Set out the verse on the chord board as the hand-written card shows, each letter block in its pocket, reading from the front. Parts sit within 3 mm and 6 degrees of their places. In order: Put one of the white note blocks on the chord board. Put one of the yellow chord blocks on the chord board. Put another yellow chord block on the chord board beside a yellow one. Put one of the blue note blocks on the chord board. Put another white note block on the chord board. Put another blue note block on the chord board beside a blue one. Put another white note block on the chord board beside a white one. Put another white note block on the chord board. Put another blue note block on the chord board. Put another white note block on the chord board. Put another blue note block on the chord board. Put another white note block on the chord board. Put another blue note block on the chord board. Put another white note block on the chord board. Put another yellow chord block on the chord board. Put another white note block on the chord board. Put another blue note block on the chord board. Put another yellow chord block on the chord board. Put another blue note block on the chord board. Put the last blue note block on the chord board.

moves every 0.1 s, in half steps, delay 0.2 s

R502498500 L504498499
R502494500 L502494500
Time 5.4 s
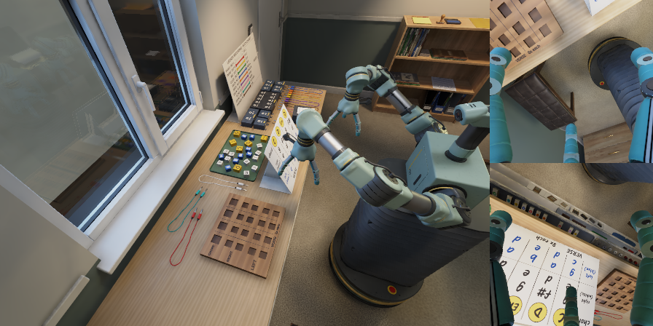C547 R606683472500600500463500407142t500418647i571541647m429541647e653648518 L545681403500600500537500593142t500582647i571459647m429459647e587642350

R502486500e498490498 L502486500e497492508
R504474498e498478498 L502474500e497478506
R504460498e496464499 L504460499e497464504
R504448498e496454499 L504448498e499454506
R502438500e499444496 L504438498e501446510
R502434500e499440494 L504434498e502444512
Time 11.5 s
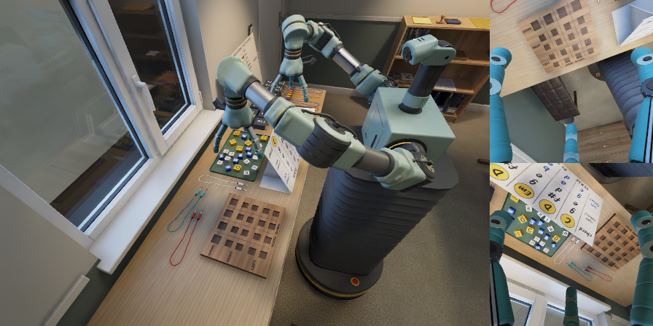C547 R538634470500600500478500402142t500418647i571541647m429541647e578599523 L488632392500600500522500598142t500582647i571459647m429459647e538593346

R504460498e496464498 L504460500e496466508
R504444498e496448498 L506444498e496450506
R504444498e496446498 L506442498e496448506
R504454500e496456500 L504454498e494458506
R502472500 L502472500e494474508
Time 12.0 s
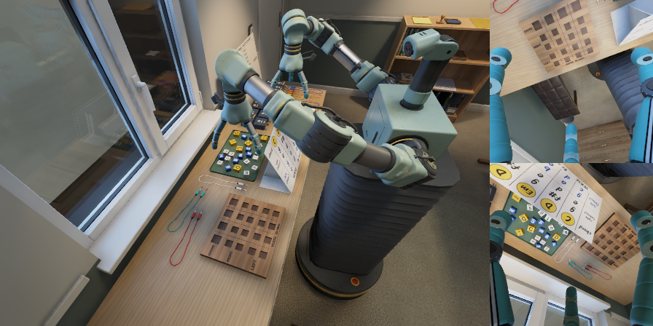C547 R538629470500600500478500402142t500418647i571541647m429541647e578594522 L488627393500600500522500598142t500582647i571459647m429459647e538588346

hold
hold
hold
hold
hold
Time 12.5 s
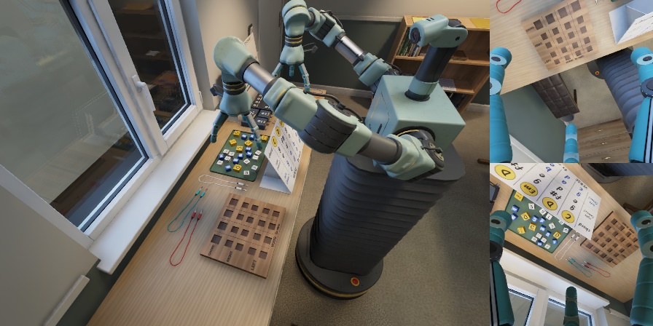C547 R538623470500600500478500402142t500418647i571541647m429541647e577588523 L488621392500600500522500598142t500582647i571459647m429459647e538582346

hold
B500500504
B501501513
B502502525
B504503537
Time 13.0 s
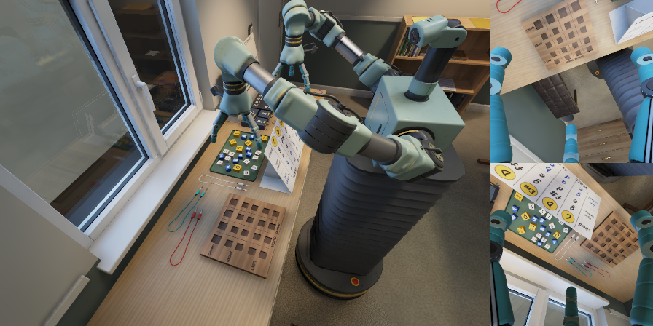C547 R538623470500600500478500402142t500418647i571541647m429541647e577588522 L488621392500600500522500598142t500582647i571459647m429459647e538582346

B504503547
B505504556
B505505565
R507496497 B506506572
B506506578
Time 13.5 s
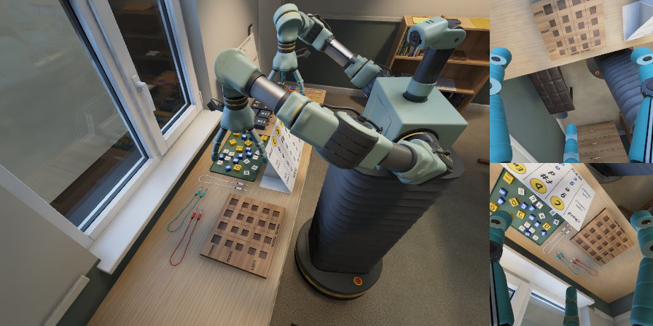C547 R529623455500600500492500400142t500418647i571541647m429541647e561588512 L490621371500600500508500600142t500582647i571459647m429459647e546582332

B507506582
B507506584
B507506584
B506507583
B506506581
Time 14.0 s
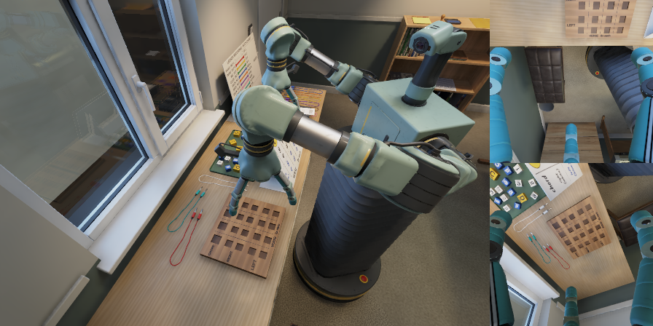C547 R518623422500600500519500402142t500418647i571541647m429541647e533588486 L503621330500600500481500598142t500582647i571459647m429459647e568581308

B506506577
B506505571
B506505563
B505504554
B504503544
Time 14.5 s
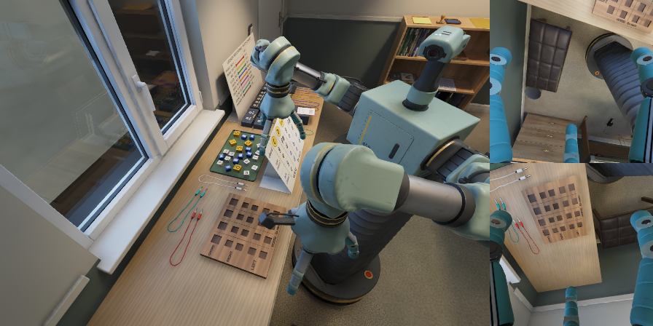C547 R517623386500600500546500411142t500418647i571541647m429541647e513588452 L528621294500600500454500589142t500582647i571459647m429459647e596581291

B502502534
B502502523
B501501511
hold
hold
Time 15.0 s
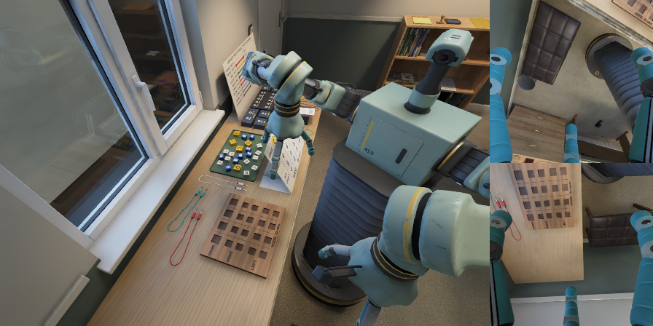C547 R520623367500600500558500419142t500418647i571541647m429541647e507588432 L544621278500600500442500581142t500582647i571459647m429459647e612582285

hold
hold
hold
hold
hold
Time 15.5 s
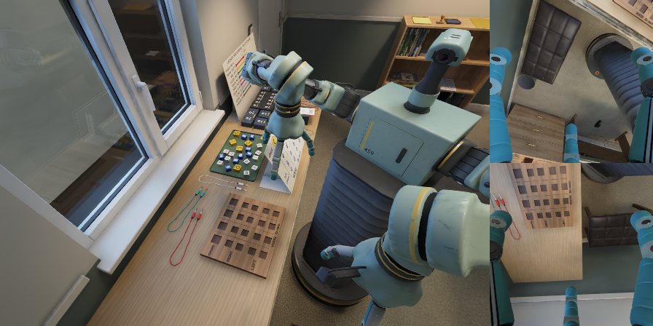C547 R520623367500600500558500419142t500418647i571541647m429541647e507588432 L544621278500600500441500581142t500582647i571459647m429459647e613582285

hold
hold
hold
E487509
E462526
E427549
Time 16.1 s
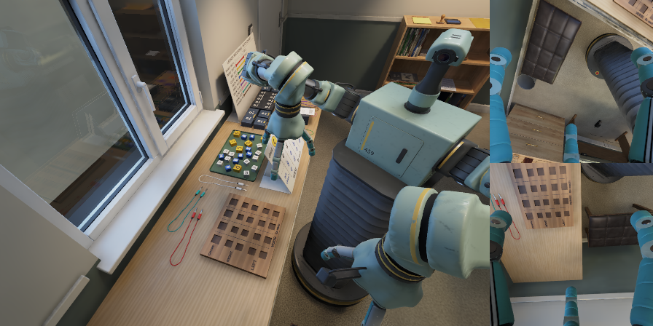C547 R520623367500600500558500419142t500418647i571541647m429541647e507588432 L545621278500600500441500581142t500582647i571459647m429459647e613582285

E394572
E368589
E356597
E358596
E375584
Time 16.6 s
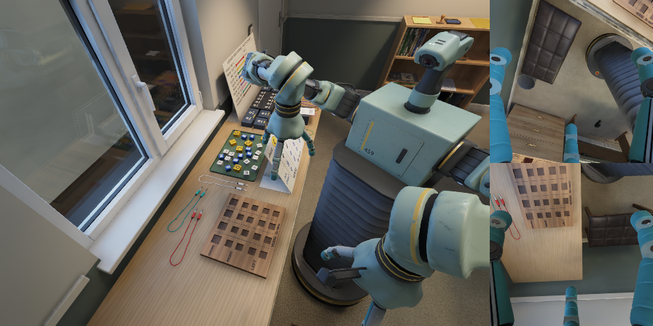C547 R520623367500600500558500419142t500418647i571541647m429541647e507588432 L545621278500600500441500581142t500582647i571459647m429459647e613581285

E405564
E443539
hold
hold
hold
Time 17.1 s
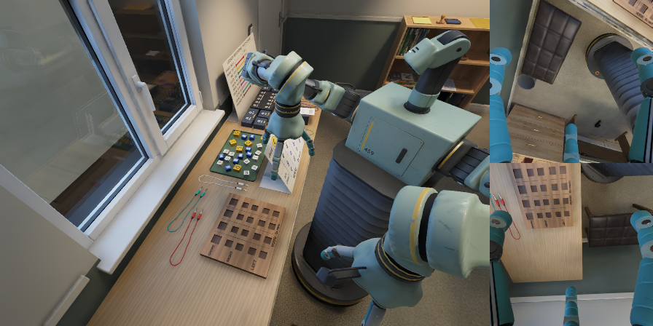C547 R520623367500600500558500419142t500418647i571541647m429541647e507588432 L545621278500600500441500581142t500582647i571459647m429459647e613581285

hold
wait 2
R494504515t500505500i496498500m504498500
R486512530500496500500t500512500i490494500m510494500
R471524552500490500500i490494500m510494500
R459532570500480500500t500509499i491495499m509495499
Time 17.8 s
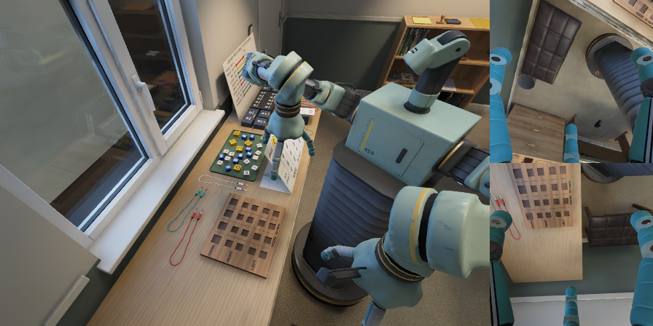C547 R520623367500600500558500419142t500419647i570540647m430540647e506588432 L545621278500600500441500581142t500582647i571459647m429459647e613581285

R447542590500470500500t500506500i491495500m509495500
R437550605500460502500t500505500i490494500m510494500
R433558616500454502500t500506500i490494500m510494500
R431562618500452502500t500507500i490494500m510494500
R431564618502450502500t500508500i490494500m510494500
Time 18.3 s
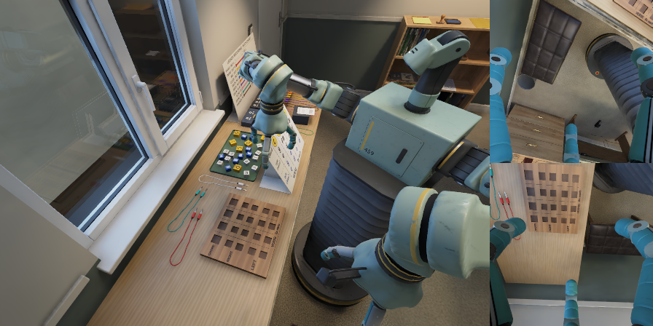C547 R510631383500600500571500429111t500434647i554531647m446531647e504594449 L545621278500600500441500581142t500582647i571459647m429459647e613582285

R431566616502450502500t500508500i490494500m510494500
R431568616502450502500t500508500i490494500m510494500
R432570614502450502500t500508500i490494500m510494500
R434572614502450502500t500509500i489494500m511494500
R434574612502450502500t500510500i489494500m511494500
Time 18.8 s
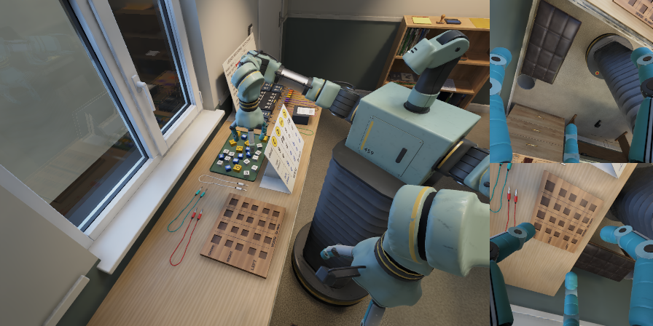C547 R495645408499600500592501460081t500446647i539523647m461523647e507605475 L544621279500600500441500581142t500582647i571459647m429459647e613582285

R436578609502450502500t500512500i495497500m505497500
R436582607502450502500t500512500i496498500m504498500
R437584605503450504500t500512500
R437588605503450504500t500503499i493496498m506496498
R441590603502450502500t500509497i485491494m515491494
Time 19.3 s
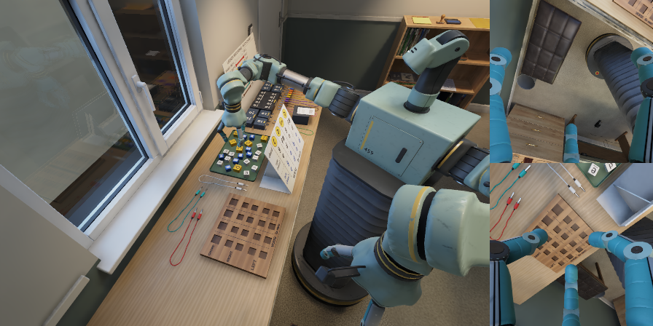C547 R480663433499600501600501496052t500462647i528516647m472516647e514616493 L544621279500600500441500581142t500582647i571459647m429459647e612582285

R443594600502450502500t500503499i497498499m503498499
R444598596502450502500t500510498i492495497m508495497
R444602594503450504500t500499502i508505503m492505503
R447606590502450502500
R449610585502450502500i508505503
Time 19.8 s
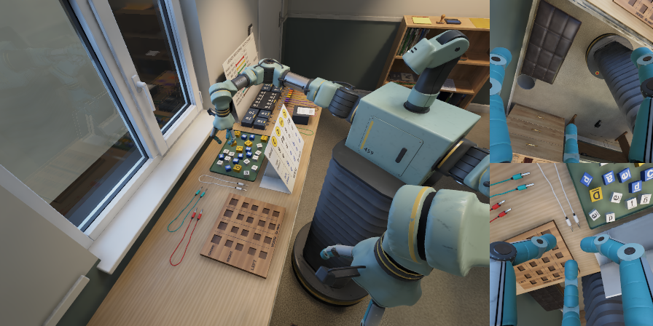C547 R466683455498600501594502533031t500472645i519511644m481511644e520625502 L544621279500600500441500581142t500582647i571459647m429459647e612582285

R454614581502450502500
R456618576503450504500
R461618568503452504500e471522465
R467616559503456504500e466528456
R474602546502464502500
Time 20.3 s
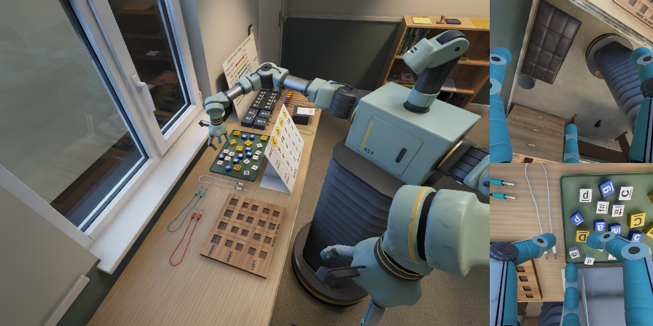C547 R455708474497600502576501565043t500470647i525515647m475515646e519630502 L544621279500600500441500581142t500582647i571459647m429459647e612582285

R480588535502472502500
R487566524
R492548515500492502500
R497526508
hold
